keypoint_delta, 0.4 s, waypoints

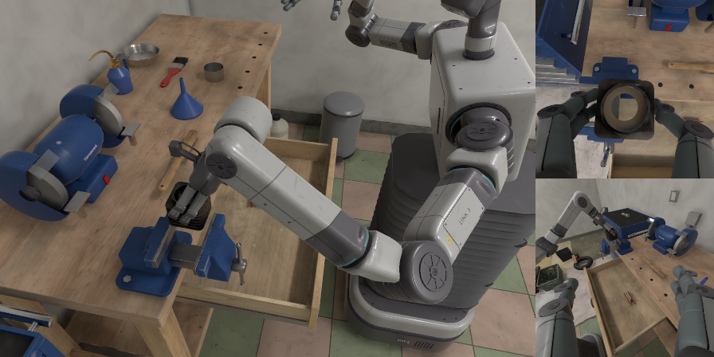R 111 381 1001, -54 43 -72, -79 3 61, 126, tips 0 -75 146, 12 74 147, -12 74 147. L -160 557 493, -53 84 11, 19 0 98, 65, tips 0 42 145, 12 -40 146, -12 -40 147. Camera 918, 0 71 70, 100 0 0

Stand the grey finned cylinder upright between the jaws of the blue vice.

R501500500 L489512466498502484504501513t500464490i500529494m500529494
